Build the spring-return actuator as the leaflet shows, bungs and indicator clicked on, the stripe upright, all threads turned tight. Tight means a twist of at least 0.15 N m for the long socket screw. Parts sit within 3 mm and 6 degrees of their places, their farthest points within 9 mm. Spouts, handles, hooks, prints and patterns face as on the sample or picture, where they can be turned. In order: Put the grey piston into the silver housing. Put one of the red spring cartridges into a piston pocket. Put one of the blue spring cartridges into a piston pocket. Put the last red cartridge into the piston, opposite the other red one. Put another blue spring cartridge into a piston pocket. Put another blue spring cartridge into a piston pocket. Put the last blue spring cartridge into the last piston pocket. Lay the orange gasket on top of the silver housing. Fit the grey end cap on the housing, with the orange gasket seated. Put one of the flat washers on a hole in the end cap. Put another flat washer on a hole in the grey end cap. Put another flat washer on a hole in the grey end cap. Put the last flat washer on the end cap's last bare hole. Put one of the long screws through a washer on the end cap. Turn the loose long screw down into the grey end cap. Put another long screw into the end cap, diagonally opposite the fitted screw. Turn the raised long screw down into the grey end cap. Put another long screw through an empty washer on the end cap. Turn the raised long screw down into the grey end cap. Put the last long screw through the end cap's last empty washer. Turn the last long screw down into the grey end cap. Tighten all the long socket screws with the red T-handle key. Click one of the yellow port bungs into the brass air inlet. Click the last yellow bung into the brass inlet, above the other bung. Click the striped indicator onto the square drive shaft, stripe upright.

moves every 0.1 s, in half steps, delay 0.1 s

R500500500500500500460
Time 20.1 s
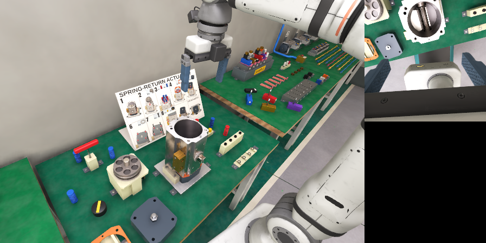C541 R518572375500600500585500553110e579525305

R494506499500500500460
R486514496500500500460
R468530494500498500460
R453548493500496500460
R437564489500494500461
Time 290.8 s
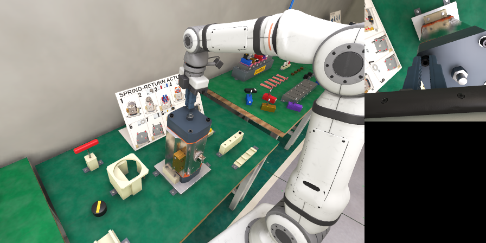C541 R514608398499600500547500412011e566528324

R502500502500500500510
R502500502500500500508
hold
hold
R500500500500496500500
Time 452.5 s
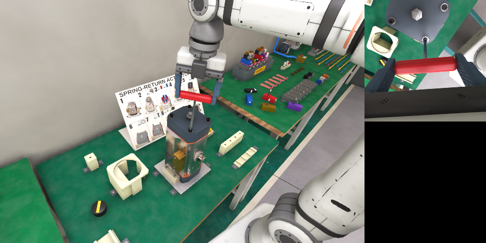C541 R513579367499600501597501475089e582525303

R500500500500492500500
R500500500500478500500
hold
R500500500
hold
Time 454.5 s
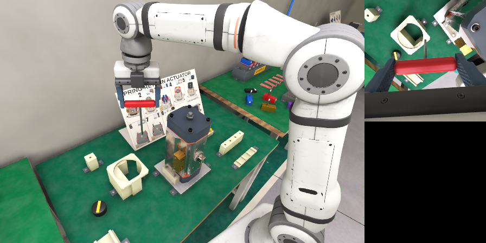C541 R474592373500600501599500513089e552530322

R412568512500468500500
R410568512500470500500
R414568515500470502500
R414566515500470502500
R414568515500470502500
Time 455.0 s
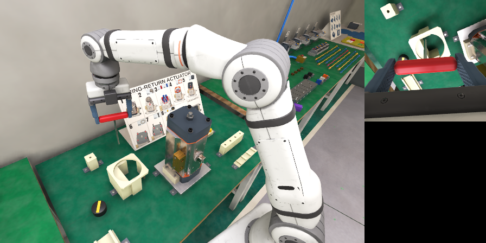C541 R450611377499600500591500542089e533540331

R412568512500472500500
R412566512500474500500
R414564513500476500500
R426560512500480502500
R440548511500484502500
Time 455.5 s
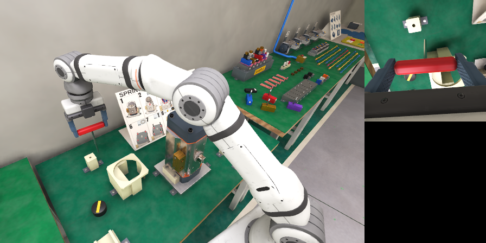C541 R428628380500600500579500562089e512559338

R459532507500490502500
R472520503500494500500
R488508501
R496502500
hold
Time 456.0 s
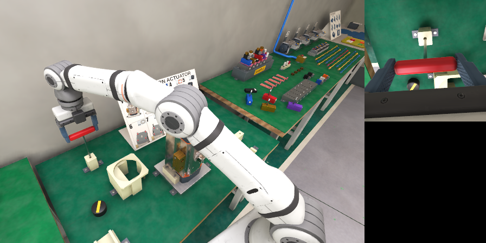C541 R419635382500600500574500567089e503571341

hold
R500502500
R500508500
R500512500
R500510500
R502508498502500502500
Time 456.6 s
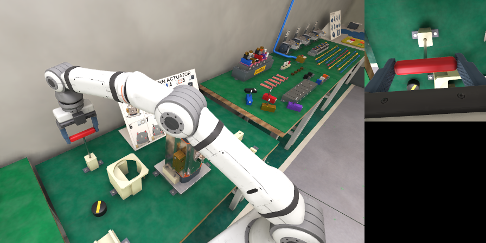C541 R419637382500600500574500567089e503571341

R502508498
R502504498
hold
hold
hold
R500512500
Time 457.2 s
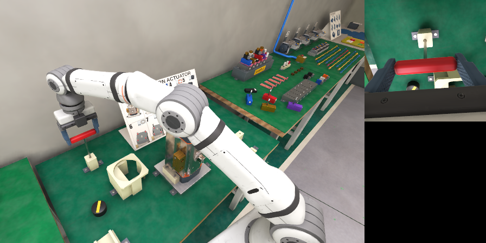C541 R420638382499600500574501567089e504570341

R500526500
R500542500
R500546500
R500544500
R500534500
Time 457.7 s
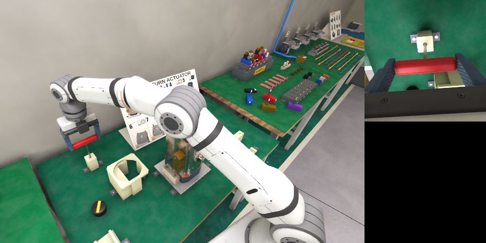C541 R420647382499600500574500567089e503572341

R502524500
R500516500
R500508500
hold
hold
